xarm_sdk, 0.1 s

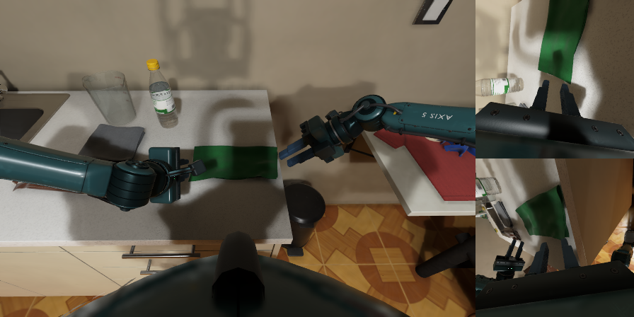R 498 -128 976, 2 72 -69, -7 -69 -72, 26. L 463 135 975, 71 -15 -69, -69 0 -72, 23. Base. Head 0 48. Camera 108 0 1407, 67 0 -74, 0 -100 0
right.set_servo_cartesian([498.2, -128.5, 975.6, -134.0, 2.0, -3.7])
right.set_gripper_position(200)
left.set_servo_cartesian([462.7, 135.4, 975.2, -133.6, -5.7, -96.2])
left.set_gripper_position(182)
base.move(0.0, 0.0, 0.0)
head.move(0.1, 48.0)

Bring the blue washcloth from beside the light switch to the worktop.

right.set_servo_cartesian([491.7, -135.6, 998.7, -134.0, 2.1, -3.6])
right.set_gripper_position(211)
left.set_servo_cartesian([451.6, 147.0, 1002.5, -133.6, -5.6, -96.1])
base.move(0.0, -0.1, 0.0)
head.move(0.1, 47.9)
